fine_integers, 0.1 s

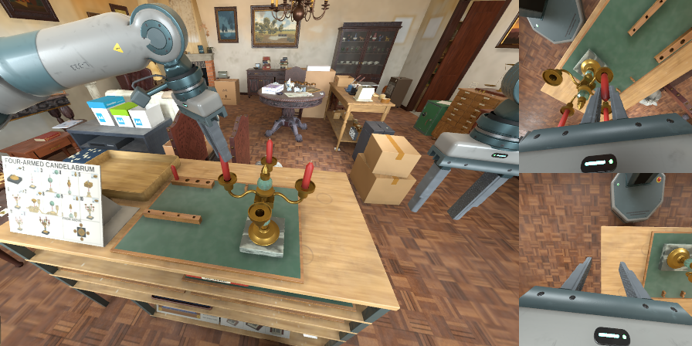R 418 -377 1147, 0 0 -100, 24 97 0, 66. L 534 115 1206, 19 -22 -96, 70 71 -2, 19. Base. Camera 142 2 1444, 80 3 -60, 4 -100 0
41802,-37684,114735,3802,31184,-44,6639,53418,11532,120592,10837,26641,-1894,1873,0,0,0

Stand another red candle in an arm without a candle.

41824,-37679,114728,3801,31182,-52,6639,53344,11530,119612,10838,26642,-1890,1382,-1,18,1
